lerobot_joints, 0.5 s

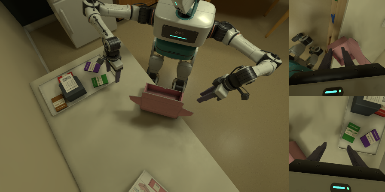R joints 126 61 -112 111 99 -93 84, 438 -325 896, 13 -12 -98, -60 -80 1, 84. L joints 103 52 -73 94 -68 96 -62, 478 197 982, 10 -38 -92, 92 -31 23, 37. Torso joints 208. Base. Camera 885 -13 1808, -37 -9 -92, -27 96 1
{"right_j1.pos": 126.3, "right_j2.pos": 61.0, "right_j3.pos": -111.9, "right_j4.pos": 111.5, "right_j5.pos": 99.2, "right_j6.pos": -93.3, "right_j7.pos": 83.8, "right_grip.pos": 66, "left_j1.pos": 102.9, "left_j2.pos": 51.6, "left_j3.pos": -73.2, "left_j4.pos": 93.6, "left_j5.pos": -68.1, "left_j6.pos": 95.6, "left_j7.pos": -62.3, "left_grip.pos": 29, "t1.pos": 208.2, "forward.pos": 0.0, "left.pos": 0.0, "turn_left.pos": 0.0}

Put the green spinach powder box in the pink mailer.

{"right_j1.pos": 128.8, "right_j2.pos": 70.3, "right_j3.pos": -116.7, "right_j4.pos": 103.7, "right_j5.pos": 89.4, "right_j6.pos": -95.6, "right_j7.pos": 82.6, "right_grip.pos": 66, "left_j1.pos": 102.8, "left_j2.pos": 51.4, "left_j3.pos": -73.3, "left_j4.pos": 93.3, "left_j5.pos": -68.1, "left_j6.pos": 95.9, "left_j7.pos": -62.5, "left_grip.pos": 29, "t1.pos": 208.6, "forward.pos": 0.1, "left.pos": 0.0, "turn_left.pos": 0.0}
